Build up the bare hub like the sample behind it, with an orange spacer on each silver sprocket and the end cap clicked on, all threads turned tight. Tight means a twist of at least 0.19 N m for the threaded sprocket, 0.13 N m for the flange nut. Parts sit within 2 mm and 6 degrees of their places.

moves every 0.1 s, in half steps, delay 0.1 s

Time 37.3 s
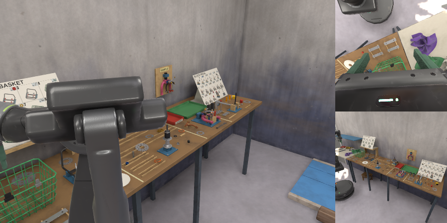C522 R375595388500600500414500449110e463545362

hold
B503497505
B511489516
R501500504 B521478531
B530468545
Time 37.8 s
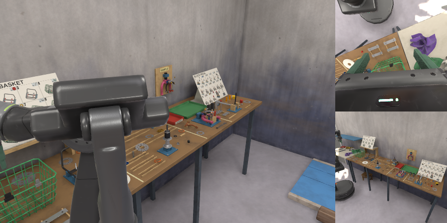C522 R374595390500600500417500445110e464545368

B537462555
B540460559
B540460559
B537463554
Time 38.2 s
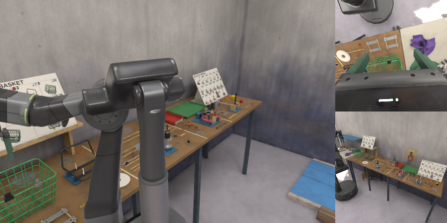C522 R374595399500600500427500431110e466545392

B530470545
B521479532
B511489517
hold
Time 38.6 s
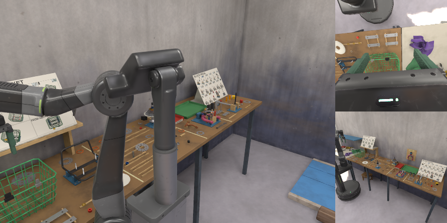C522 R373595404500600500435500424110e465545406

hold
hold
hold
hold
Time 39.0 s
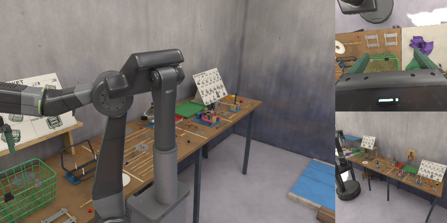C522 R373595403500600500435500424110e465545406

hold
hold
R501514525500498500500
R502532552500494500460
R509550579500486500460
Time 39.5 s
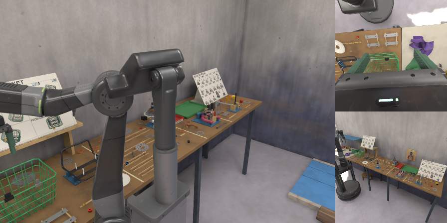C522 R373597407500600500436500423110e465545405

R516562598500478500460
R524568604500472500500
R533570603502468499460
R541570602503464501480
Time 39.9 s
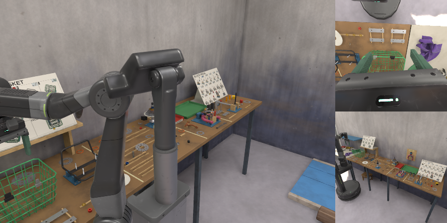C522 R377611427500600499450499413073e465545403

R545570601503460501500
R550570597502458499500
R553570596502456499500
R556570592502456499500
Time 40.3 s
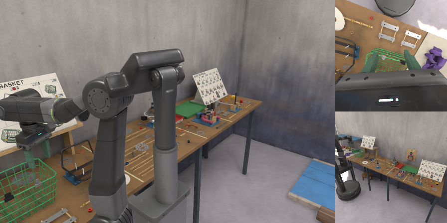C522 R387626449500600499478499402063e461544401

R560570591502454499500
R563570588503454501500
R569570586502454499500
R570570583502454499500
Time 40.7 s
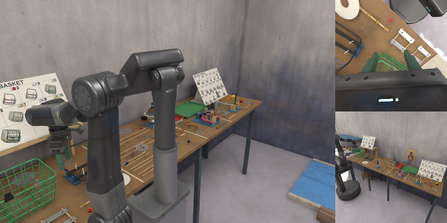C522 R400642468499600499512499401063e453544406

R571570581502454499500
R574572577502454499500
R576574577502456499500
R578574574502460499500
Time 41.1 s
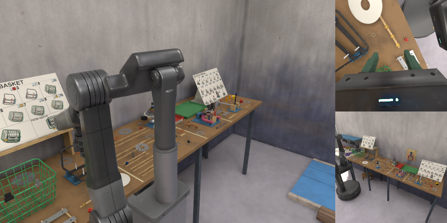C522 R416658486499600499545499411063e445546419

R578576570504462499500
R576580564504466499500
R572580557502470499500
R559576547502476499500
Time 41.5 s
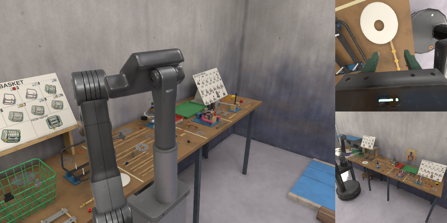C522 R432675500499600499567500426063e442551439

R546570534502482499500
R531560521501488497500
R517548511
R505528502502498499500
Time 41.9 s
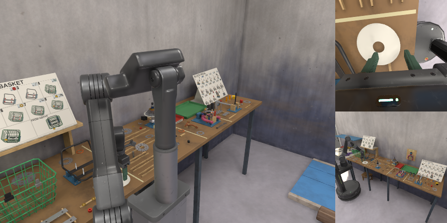C522 R441689507500600499576500435063e441557453

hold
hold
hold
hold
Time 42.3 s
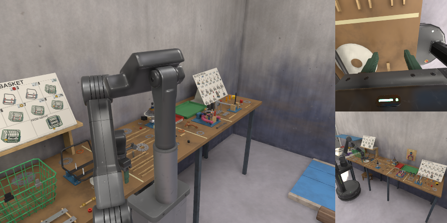C522 R442692508500600500576500435063e440558454

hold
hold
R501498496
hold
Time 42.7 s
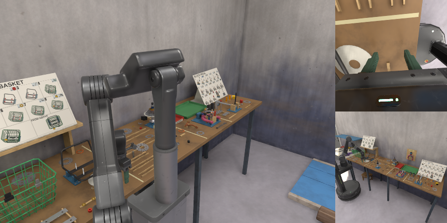C522 R442692507500600500576500435063e440557454

hold
hold
R481500507497484499500
R462502518496468495500
R453502523497462492500
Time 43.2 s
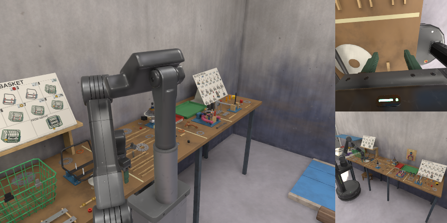C522 R439692509501600499581499441063e438559455

R453504523498462494500
R460514519497468497500
R467524516499474496500
R481522507499486498500
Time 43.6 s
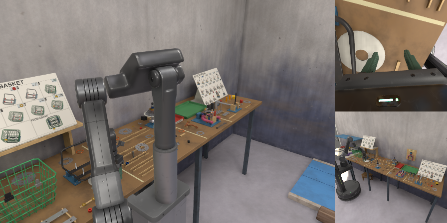C522 R430694514506600497593494464063e431563460

R494516500500496500500
R501512497
R501510497
R501508497
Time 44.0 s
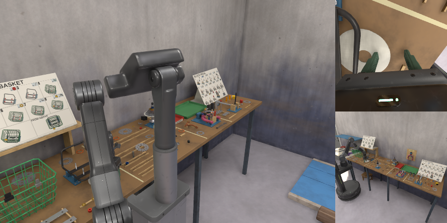C522 R428697514506600498595494468063e430564462

R503508497
R511508494
R518508491
R526506489
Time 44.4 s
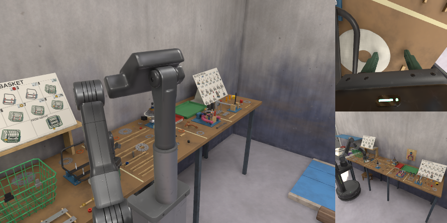C522 R429698514505600498595495468064e431564461

R528506488
R526506489
R523504487
R516494490
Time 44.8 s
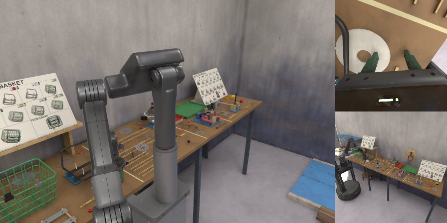C522 R434698513505600498595495468063e434563461

R505484496
R488480502501500502500
R475482507502500506500
R471488508503500508500
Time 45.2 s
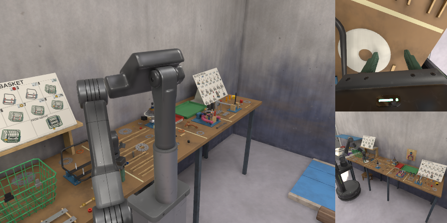C522 R433695513504600498595496468063e434562459

R473492508503500508500
R484494504
R494496500
hold
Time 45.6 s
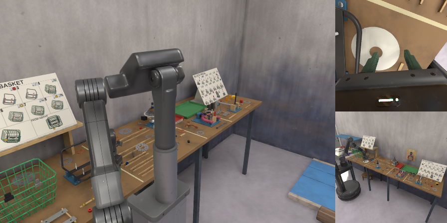C522 R428693514500600500595500468063e433561458

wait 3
R501500497
hold
hold
R501498497
hold
hold
R499514498
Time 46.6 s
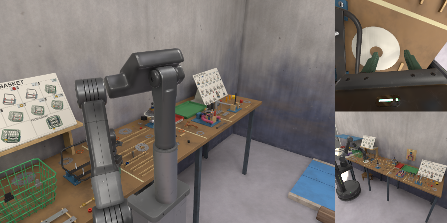C522 R428694514500600500595500468063e433561458

R499528498
R499526498
R499516498
hold
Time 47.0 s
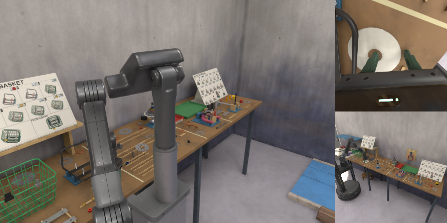C522 R428699514500600500595500468063e432564462

hold
hold
R501502497500500500478
hold
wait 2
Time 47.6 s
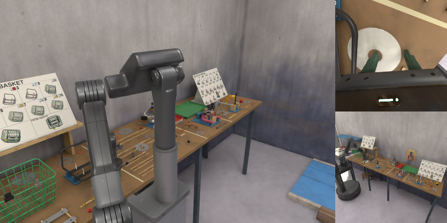C522 R428699514500600500595500468050e432564462

hold
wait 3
R499494498
R503488497
R513480489500504500500
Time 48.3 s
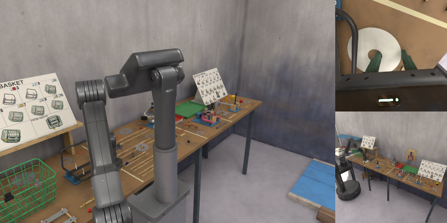C522 R428698514500600500595500468050e432563461

R527476480500510500500
R546484469500516500500
R562492461500520500500
R568496459500522500500
